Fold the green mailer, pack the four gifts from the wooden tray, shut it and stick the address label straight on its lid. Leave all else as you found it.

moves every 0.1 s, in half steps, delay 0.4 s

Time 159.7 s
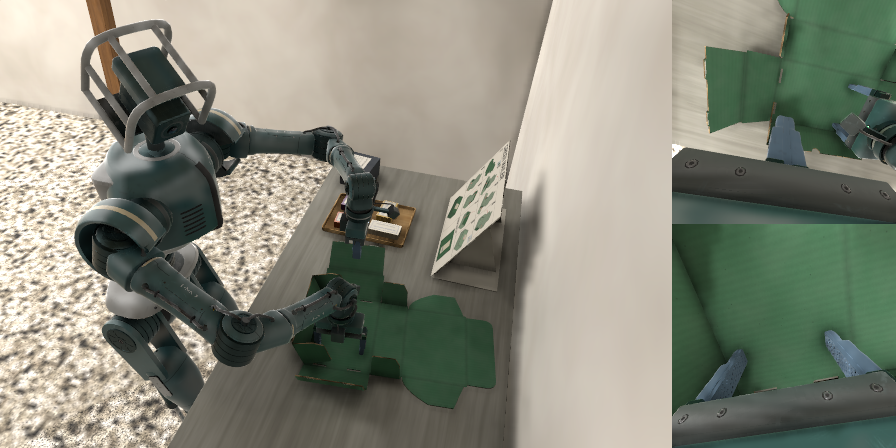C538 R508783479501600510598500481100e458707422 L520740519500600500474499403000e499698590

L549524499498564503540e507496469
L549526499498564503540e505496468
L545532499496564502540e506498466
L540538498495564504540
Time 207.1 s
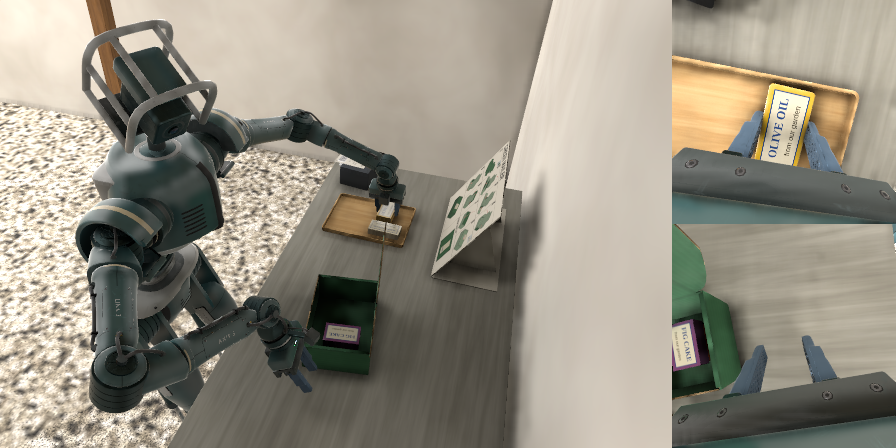C538 R491756434544589492483499401046e416690386 L550780621509597524594500465051e476703626

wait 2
L500500500
L499492497
L498456492
L495418485500504500500e492466518
L485414463500516500500e484462523
L474428438500528500500
L465454421502534501500
L461472412499534502500
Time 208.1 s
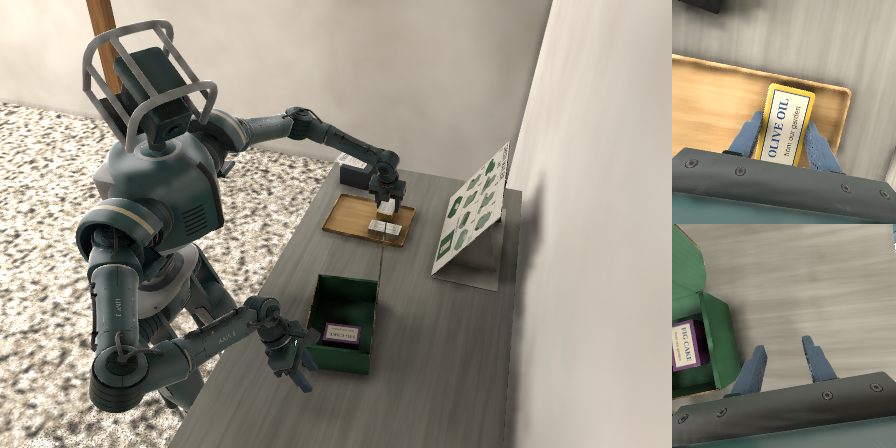C538 R491756434544589492483499401046e416690386 L550774620510597524593499464051e475702628

L460484407499536502500
L459488404499536502500
L457488403500536500500
L457488403500534500500e518500485
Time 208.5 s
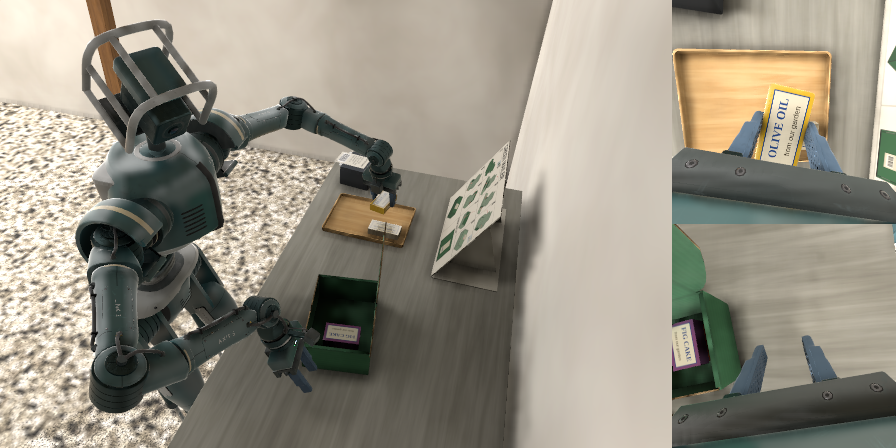C538 R491756434544589492483499401046e416690386 L544760606515596522584500445051e472695632

L458488406499534502500
L460488407499534502500
L460488407499534502500
L461486405500534500500
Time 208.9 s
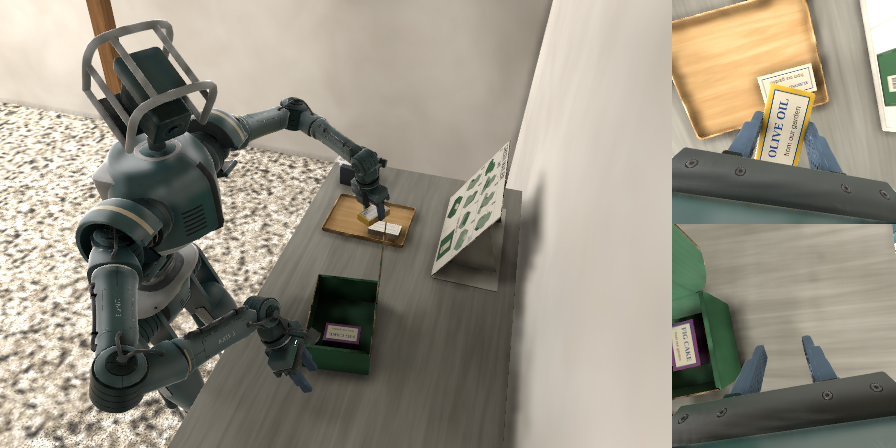C538 R491756434544589492483499401046e416690386 L534757585520596518566500425051e472696631

L460486407500534500500
L461488405500536500500e538506455
L466492404499536502500e541506445
L470494401499534502500e543510435
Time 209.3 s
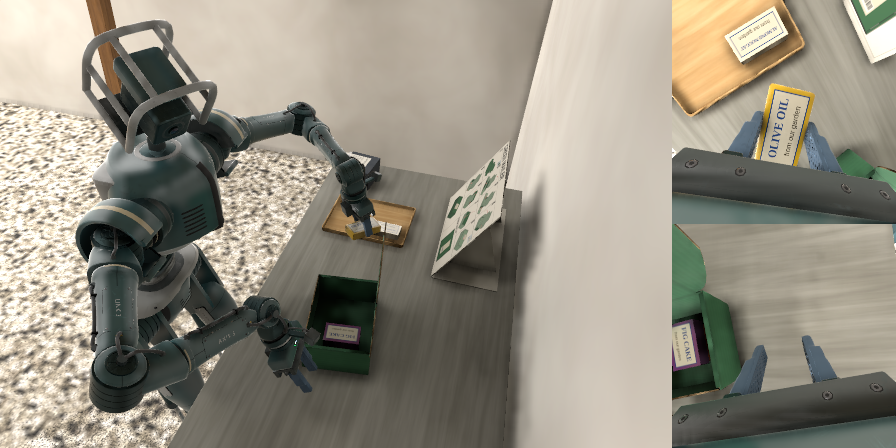C538 R491756434544589492483499401046e416690386 L525754564523597512544500410051e478697626

L478496399498534499500e542510429
L485498399498534499500
L490500399500534500500
L492500395500534500500
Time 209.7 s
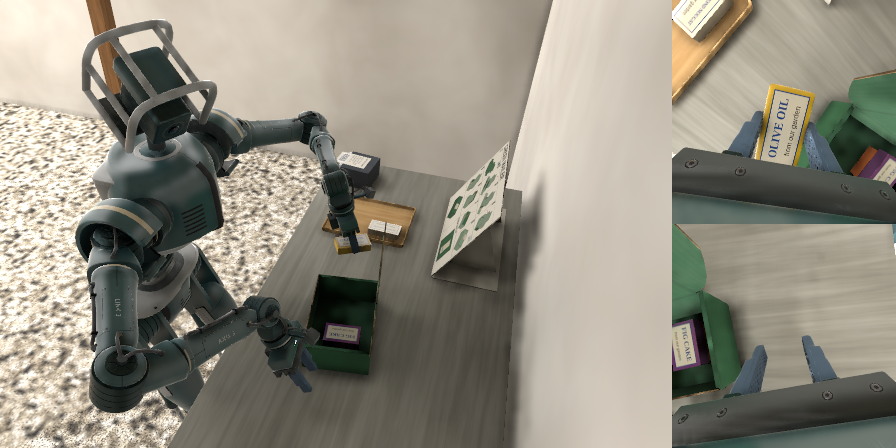C538 R491756434544589492483499401046e416690386 L517752543525597505518500402051e486699616

L492500395498522499500
L493500405
L495500441e511498446
L499500481500500500500
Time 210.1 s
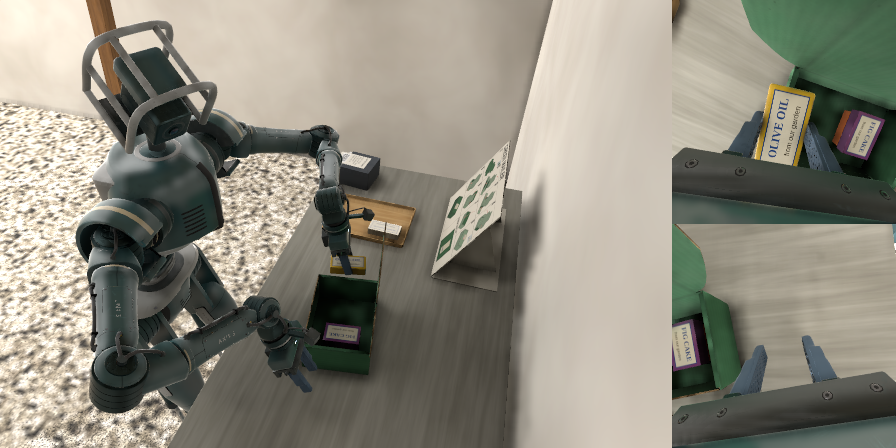C538 R491756434544589492483499401046e416690386 L514752520526597498492500400051e495702599

L500500500
hold
hold
hold
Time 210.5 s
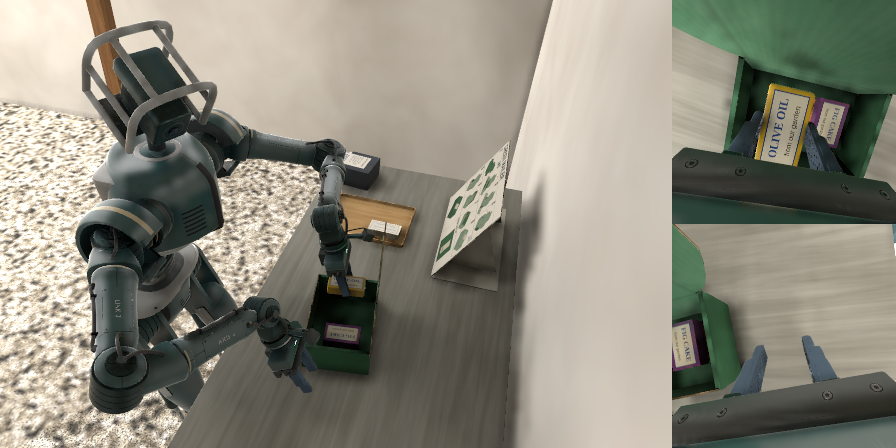C538 R491756434544589492483500401046e416690386 L513752504526596496486500401051e499703582

L501498503
hold
hold
hold
L500532500
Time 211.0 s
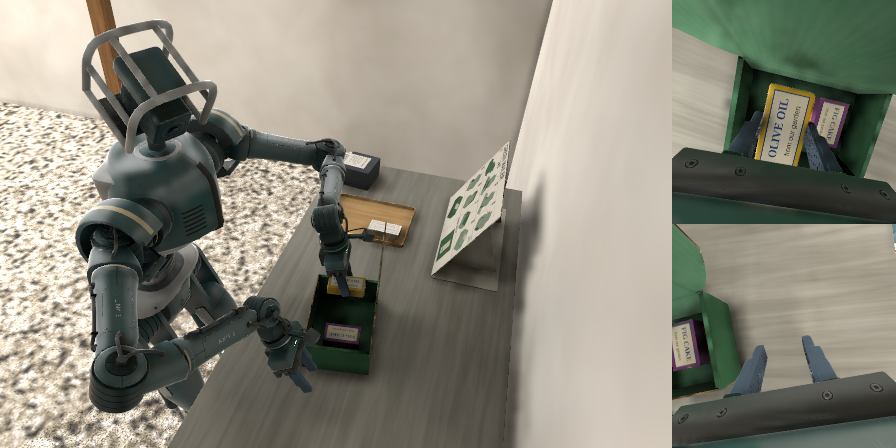C538 R491756434544589492483499401046e416690386 L513752504526596496486500401051e499703582

L500564500
L499578502
L499574502
L499576502
L500572500e490526497
